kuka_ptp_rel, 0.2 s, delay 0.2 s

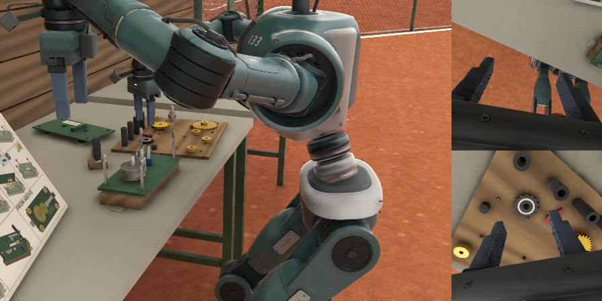R joints 90 66 -98 103 -92 83 -5, 440 -342 84, -1 -1 -100, 68 -73 0, 55. L joints 119 62 -92 100 -72 110 -139, 417 322 317, 0 0 -100, 0 -100 0, 80. Torso joints 343. Base. Camera 118 1154 559, 5 -93 -35, -100 -6 2

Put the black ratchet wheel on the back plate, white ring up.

R: PTP_REL {A1 -2.53, A2 -0.35, A3 -0.68, A4 -0.86, A5 -1.48, A6 -3.20, A7 0.39}
